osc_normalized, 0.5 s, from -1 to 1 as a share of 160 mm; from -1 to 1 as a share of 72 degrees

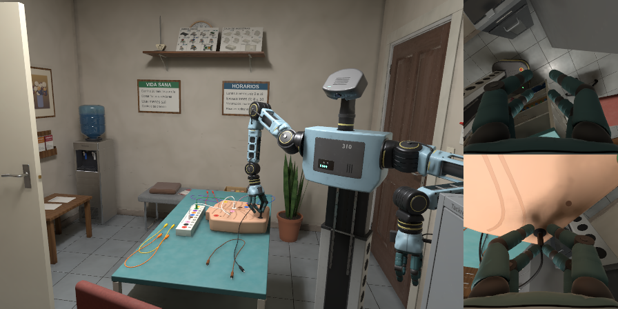R 37 -407 110, 9 29 -95, -91 41 4, 17, tips 19 -17 131, 19 17 131, -19 9 130, -19 -7 129. L 368 320 207, -1 10 -99, 100 1 -1, 24, tips 19 20 131, 19 -20 131, -19 -20 131, -19 20 131. Base. Camera 1286 400 693, -77 -61 -19, -63 78 2

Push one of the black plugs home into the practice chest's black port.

[0.002, -0.004, -0.030, 0.000, 0.000, 0.000, 0.70, 0.000, 0.000, 0.000, 0.000, 0.000, 0.000, 0.000, 0.013, 0.007, 0.000, -0.012, 0.014, 0.000, 0.000, 0.000, 0.000, 0.000, 0.000, 0.58, 0.000, 0.000, 0.000, 0.000, 0.000, 0.000, 0.000, 0.000, 0.000, 0.000, 0.000, 0.000, 0.000, 0.000, 0.000]
